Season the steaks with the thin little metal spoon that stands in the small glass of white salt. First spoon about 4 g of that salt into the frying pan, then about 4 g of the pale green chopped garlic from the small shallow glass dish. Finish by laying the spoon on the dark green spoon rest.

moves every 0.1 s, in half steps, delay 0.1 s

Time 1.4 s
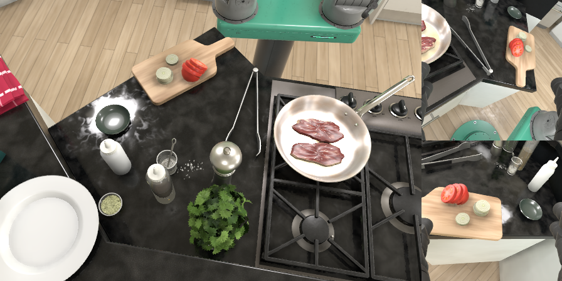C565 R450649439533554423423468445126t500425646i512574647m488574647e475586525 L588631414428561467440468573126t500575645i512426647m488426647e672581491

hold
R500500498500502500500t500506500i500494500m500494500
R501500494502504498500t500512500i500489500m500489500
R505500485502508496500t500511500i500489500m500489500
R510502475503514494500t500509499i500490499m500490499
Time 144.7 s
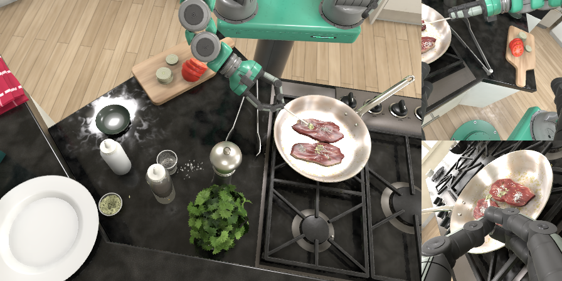C565 R551673358580539454440555442000t500495644i512501644m488503645e525605427 L588631414428561467439468573126t500575645i512426647m488426647e672581491

R525506512
hold
hold
hold
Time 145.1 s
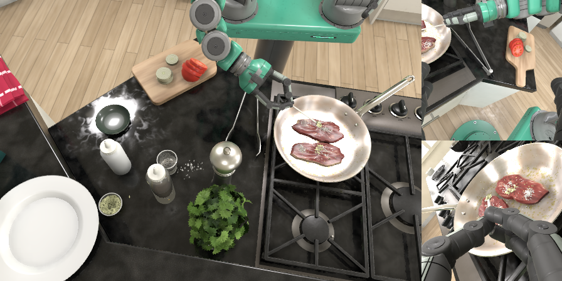C565 R553674359580539454440555442000t500495644i512501644m488503645e528605428 L588631414428561467440468573126t500575645i512426647m488426647e672581491

hold
hold
hold
hold
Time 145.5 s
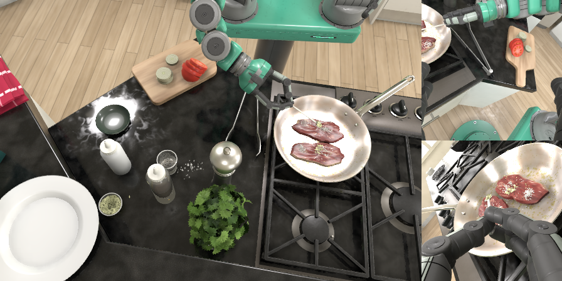C565 R553674359580539454440555442000t500495644i512501644m488503645e528605428 L588631414428561467440468573126t500575645i512426647m488426647e672581491

hold
hold
hold
hold
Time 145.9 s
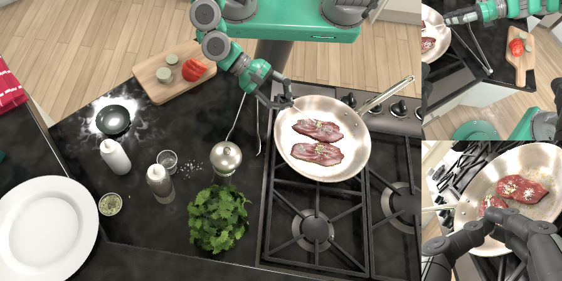C565 R553674359580539454440555442000t500495644i512501644m488503645e528605428 L588631414428561467440468573126t500575645i512426647m488426647e672581491

hold
hold
hold
hold
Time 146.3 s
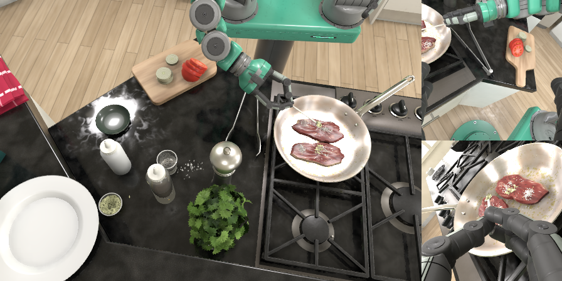C565 R553674359580539454440555442000t500495644i512501644m488503645e528605428 L588631414428561467440468573126t500575645i512426647m488426647e672581491

hold
hold
Rt500512494m500490496
hold
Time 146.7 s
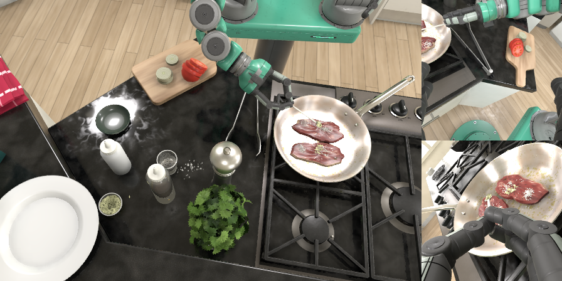C565 R553674359580539454440555442000t500495644i512501644m488503646e528605428 L588631414428561467440468573126t500575645i512426647m488426647e672581491

hold
hold
hold
hold
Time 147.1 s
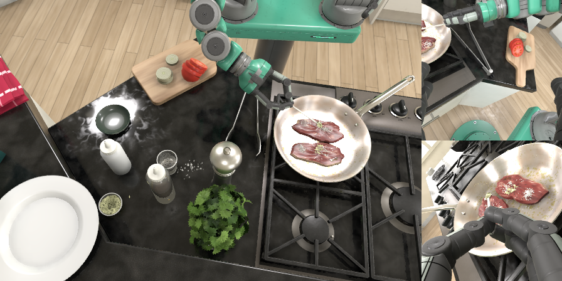C565 R553674359580539454440555442000t500495644i512501644m488504646e528605428 L588631414428561467440468573126t500575645i512426647m488426647e672581491

hold
hold
hold
hold
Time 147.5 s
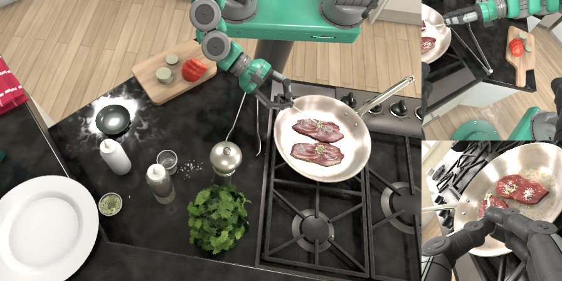C565 R553674359580539454440555442000t500495644i512501644m488504646e528605428 L588631414428561467440468573126t500575645i512426647m488426647e672581491

hold
hold
hold
hold
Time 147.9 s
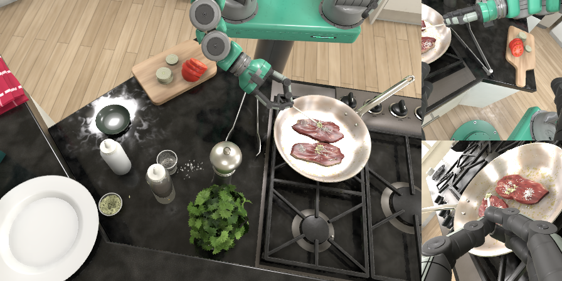C565 R553674359580539454440555442000t500495644i512501644m488504646e528605428 L588631414428561467440468573126t500575645i512426647m488426647e672581491

hold
hold
hold
hold
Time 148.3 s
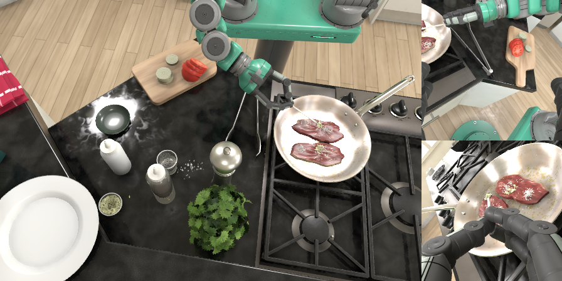C565 R553674359580539454440555442000t500495644i512501644m488504646e528605428 L588631414428561467440468573126t500575645i512426647m488426647e672581491

Ri500493497m500489495
hold
hold
hold
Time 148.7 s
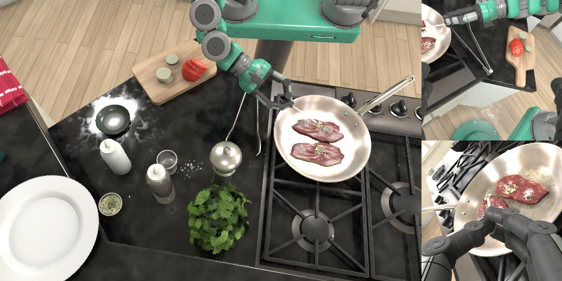C565 R553674359580539454440555442000t500495644i512501645m488504646e528605428 L588631414428561467440468573126t500575645i512426647m488426647e672581491

hold
hold
hold
hold
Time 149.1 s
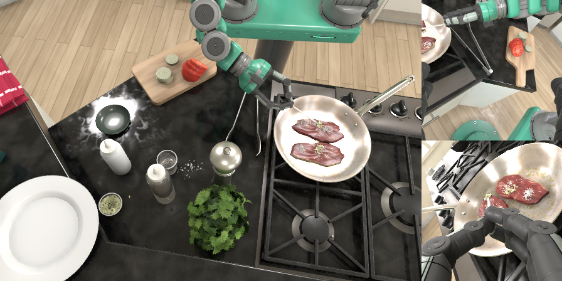C565 R553674359580539454440555442000t500495644i512501645m488504646e528605428 L588631414428561467440468573126t500575645i512426647m488426647e672581491

R499504494483486512500e487500489
R497508488464472524500e474500478
R495508488447464531500e484508479
R495506494435460534500e489504487
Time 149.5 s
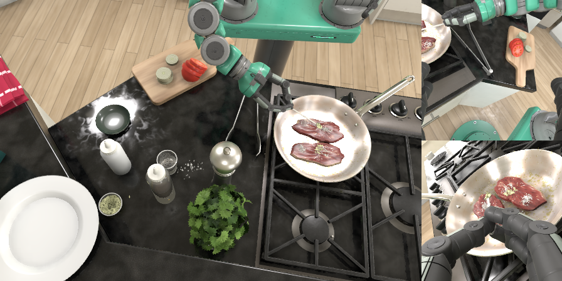C565 R553675357582541459447523418000t500495644i512501645m488504646e525606424 L588631414428561467439468573126t500575645i512426647m488426647e672581491

R498502500425458537500e491500495
R498498502420458540500e502504498
R498498504414454541500e516512500
R498500504414454541500e514514499
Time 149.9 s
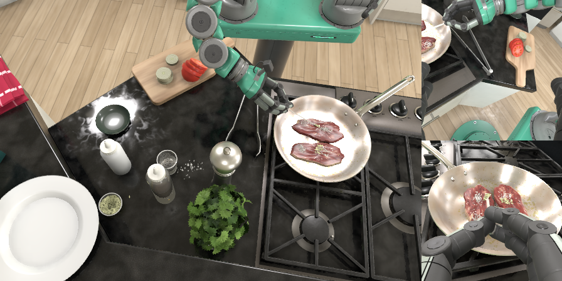C565 R552675358582541461474466410000t500495644i512501645m488504646e525607424 L588631414428561467440468573126t500575645i512426647m488426647e672581491

R497502506414454541500m500488494e486494499
R497502506417456538500e470482501
R495504507425458535500e468484499
R494504505433464533500e486494499
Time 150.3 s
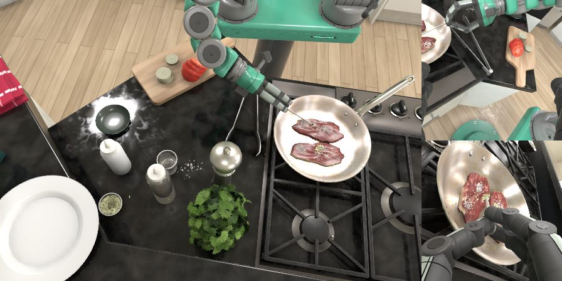C565 R551676359583542463516419444000t500495644i512501645m488503646e521605424 L588631414428560467440468573126t500575645i512426647m488426647e672581491

R496502502442470526500
R496504504456476520500
R494500503471484513500
R488496501482492506500e482494502
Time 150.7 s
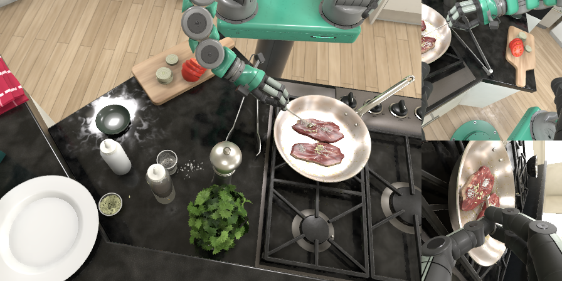C565 R550676360583542463536409478000t500495644i512501645m488503646e521606423 L588631414428561467440468573126t500575645i512426647m488426647e672581491

R476490498494500501500e462486506
R464486498504508496500e457484508
R449482497511514491500e459488512
R439480496517520488500
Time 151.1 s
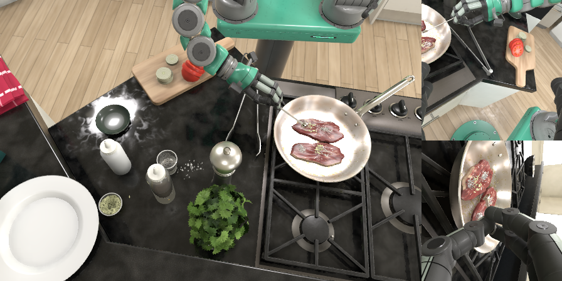C565 R543673359582540460533409476000t500495644i512501645m488503646e512603425 L588631414428560467440467573126t500575645i512426647m488426647e672581491

R431476495523528484500
R425476493528532481500
R417478494534538477500
R411480493538542474500e455486529
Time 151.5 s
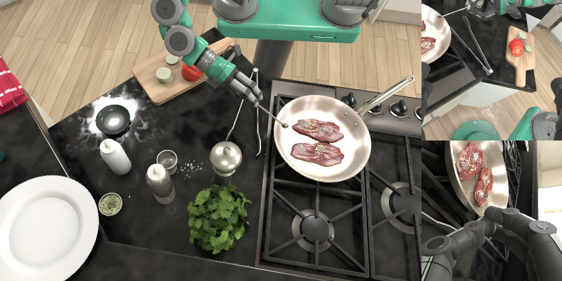C565 R524668357576538448508414449000t500495644i512501645m488503646e501599430 L588631414428560467440467573126t500575645i512426647m488426647e672581491

R407484491541548470500e459488530
R405486491541552466500e459486532
R403488491542556462500e459486536
R403492489542558460500e465488534
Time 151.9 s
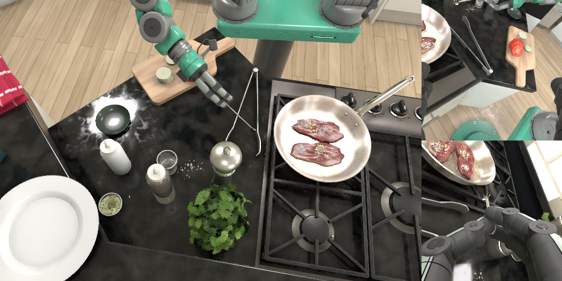C565 R506665355565538434470434432000t500495644i512501645m488503646e492597437 L588631414428560467440467573126t500575645i512426647m488426647e672581491

R402494487542562454500e471488533
R404496487539566450500e479490530
R408500485537568448500
R414502484535570446500
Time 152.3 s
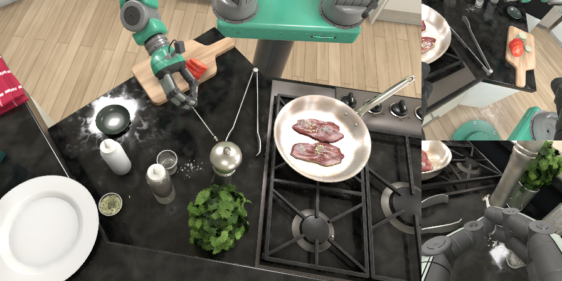C565 R482665352542540419418480447000t500495644i512501645m488503646e486595443 L588631414428560467440467573126t500575645i512426647m488426647e672581491

R422502482529572445500
R428504479525574445500
R437508476519574446500t500511495e508494515
R447510473515576446500e511496511
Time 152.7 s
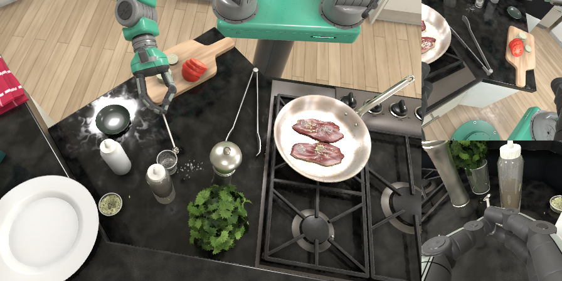C565 R468666348517542411402519490000t500495644i512501645m488503646e484594447 L588631414428560467440468573126t500575645i512426647m488426647e672581491

R459514470511578449500e513500505
R471518467507576451500e538500480
R485520465506570457500e577500448
R488516463504566463500
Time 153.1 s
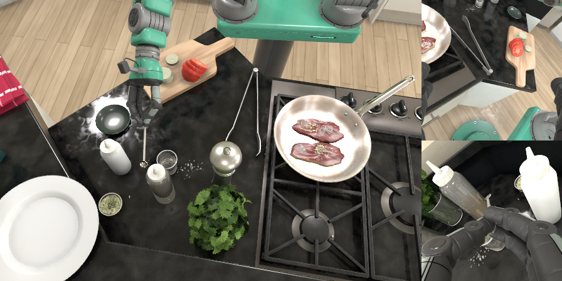C565 R459670340482548414428554545000t500495645i512501645m488503646e490594443 L588631414428561467439468573126t500575645i512426647m488426647e672581491

R494514456505566467500
R499516450505566471500
R505520447505564473500
R509518447506558477500e582528412
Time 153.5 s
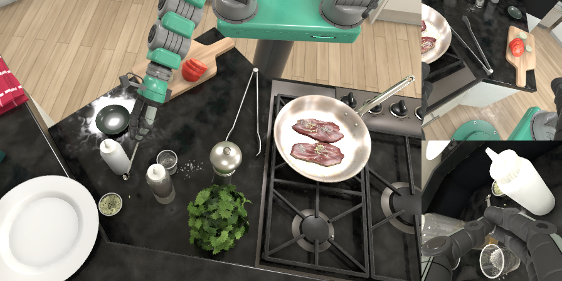C565 R457674332460557428464563569000t500495645i512501645m488503646e511597426 L588631414428561467439468573126t500575645i512426647m488426647e672581491

R505520449508552481500e545526421
R497514452509546487500e515524428
R494516456509536491500e496522436
R493512465508526495500e485520447
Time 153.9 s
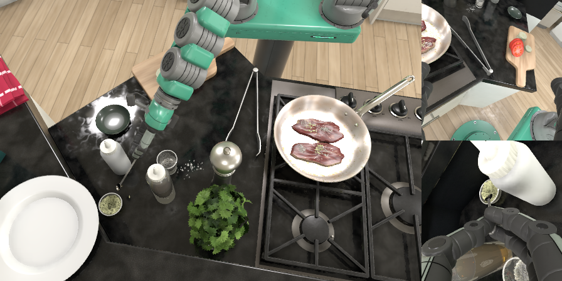C565 R456678323447566447496561579000t500495645i512501645m488503646e514601411 L588631414428560467439468573126t500575645i512426647m488426647e672581491

R492512479506514497500
R497502492504506502500
hold
hold
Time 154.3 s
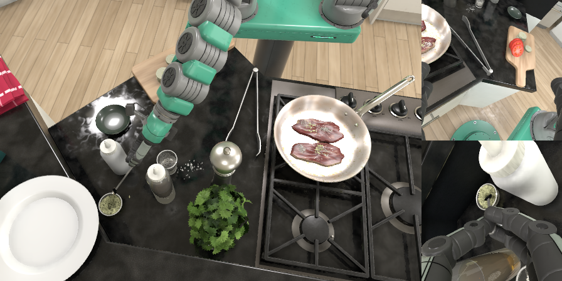C565 R455679320444568453502558582000t500495645i512501645m488503646e512603406 L588631414428561467440468573126t500575645i512426647m488426647e672581491

hold
hold
hold
hold
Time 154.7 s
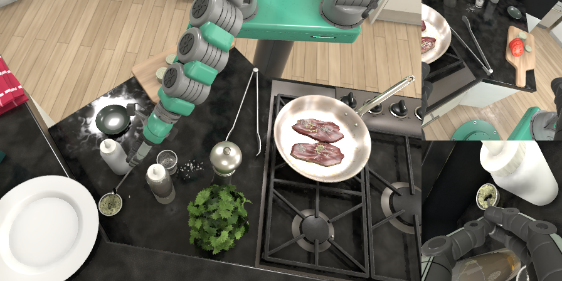C565 R455679320444568453502558582000t500495645i512501645m488503646e513603406 L588631414428561467440468573126t500575645i512426647m488426647e672581491

hold
hold
hold
hold
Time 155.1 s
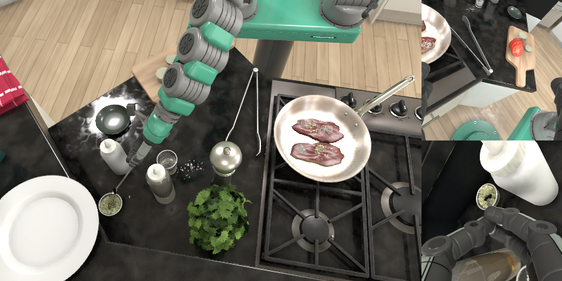C565 R455679320444568453502558582000t500495645i512501645m488503646e513603406 L588631414428561467440468573126t500575645i512426647m488426647e672581491

hold
hold
hold
hold
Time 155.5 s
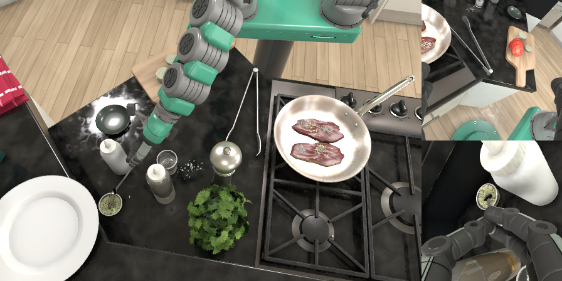C565 R455679320444568453502558582000t500495645i512501645m488503646e513603406 L588631414428561467440468573126t500575645i512426647m488426647e672581491

hold
hold
hold
hold
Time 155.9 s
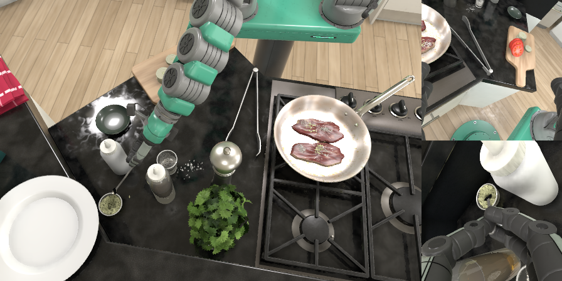C565 R455679320444568453502558582000t500495645i512501645m488503646e513603406 L588631414428561467440468573126t500575645i512426647m488426647e672581491

hold
hold
hold
hold
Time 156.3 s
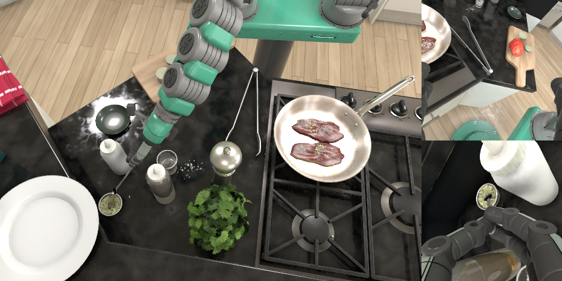C565 R455679320444568453502558582000t500495645i512501645m488503646e513603406 L588631414428561467440468573126t500575645i512426647m488426647e672581491

hold
hold
hold
hold
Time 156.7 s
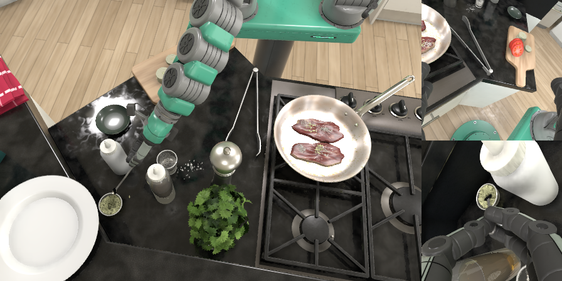C565 R455679320444568453502558582000t500495645i512501645m488503646e513603406 L588631414428561467440468573126t500575645i512426647m488426647e672581491

hold
hold
hold
Ri500492496m500487493
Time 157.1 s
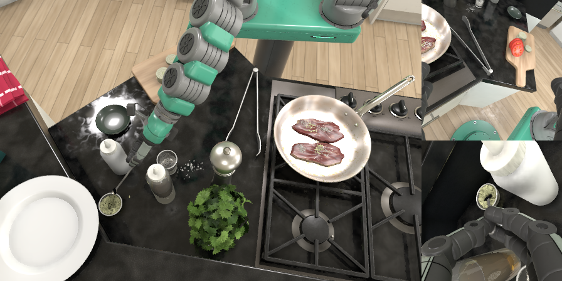C565 R455679320444568453502558582000t500495645i512501645m488503646e513603406 L588631414428561467440468573126t500575645i512426647m488426647e672581491

hold
hold
hold
hold
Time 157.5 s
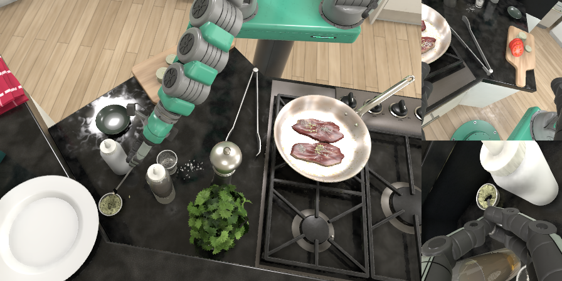C565 R455679320444568453502558582000t500495645i512500645m488503646e513603406 L588631414428561467440468573126t500575645i512426647m488426647e672581491

hold
hold
hold
hold
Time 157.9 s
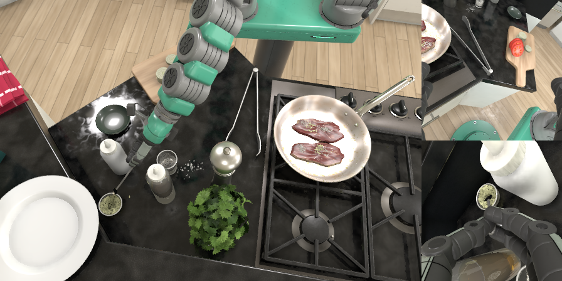C565 R455679320444568453502558582000t500495645i512500645m488503646e513603406 L588631414428561467440468573126t500575645i512426647m488426647e672581491

hold
hold
hold
hold
